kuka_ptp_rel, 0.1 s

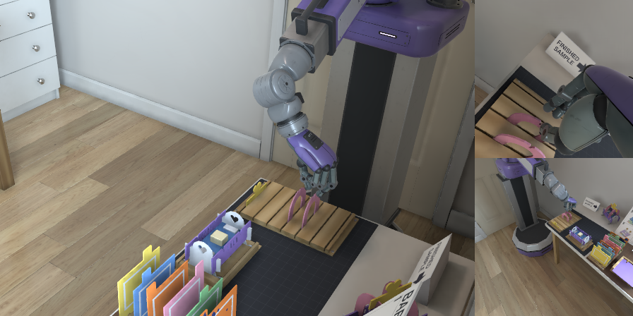R joints -5 68 54 39 -72 -102, 523 152 808, 0 0 -100, -6 100 0, 14, tips 15 33 122, 24 62 123, 6 63 123, -9 31 78, -19 32 71. Torso joints 705. Camera 1427 553 1494, -70 -47 -54, -58 81 5

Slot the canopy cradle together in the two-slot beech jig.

PTP_REL {A1 -0.01, A2 -0.68, A3 2.4, A4 0.14, A5 0.54, A6 -0.44}
SET_index({index_x 0.0, index_y -1.0, index_z -0.4})
SET_middle({middle_x 0.0, middle_y -1.0, middle_z -0.2})
